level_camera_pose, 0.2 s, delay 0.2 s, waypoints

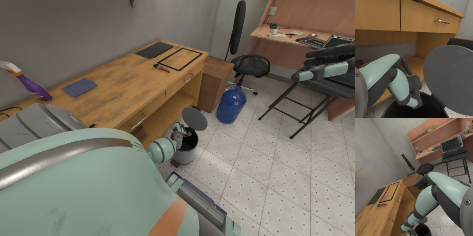R 250 116 220, -62 50 61, 71 4 70, 96, tips 15 -12 123, 21 106 124, 4 106 125, -13 107 122. L 34 760 516, 43 75 50, 55 22 -80, 26, tips 16 -19 107, 16 -75 108, 7 -45 63, -11 -42 56. Camera 1267, -1 78 62, 100 1 0
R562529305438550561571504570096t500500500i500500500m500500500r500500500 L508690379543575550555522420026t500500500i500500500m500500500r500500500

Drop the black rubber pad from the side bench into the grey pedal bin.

L513706376552577536545511411011t500493498i501508497r500500501
